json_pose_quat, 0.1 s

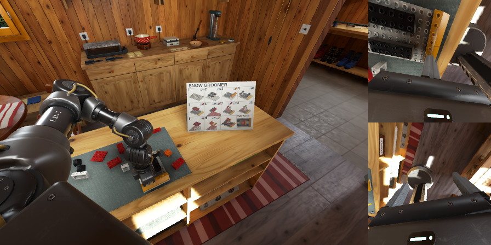R 460 -305 380, 0 0 -100, 0 -100 0, 110. L 333 331 50, 0 1 -100, -55 -84 -1, 0. Base. Head 28 42. Camera 125 39 690, 66 35 -67, 47 -88 0
{"right": {"position": [0.460, -0.305, 0.380], "rotation": [0.000, -1.000, 0.000, 0.001], "gripper": 0.110}, "left": {"position": [0.333, 0.331, 0.050], "rotation": [0.003, -0.958, 0.286, 0.000], "gripper": 0.000}, "base": [0.000, 0.000, 0.000], "head": [0.488, 0.732]}

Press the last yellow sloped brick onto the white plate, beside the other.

{"right": {"position": [0.460, -0.305, 0.381]}, "left": {"position": [0.332, 0.331, 0.047], "rotation": [0.002, -0.958, 0.287, 0.001]}, "base": [0.000, 0.000, 0.001], "head": [0.486, 0.732]}
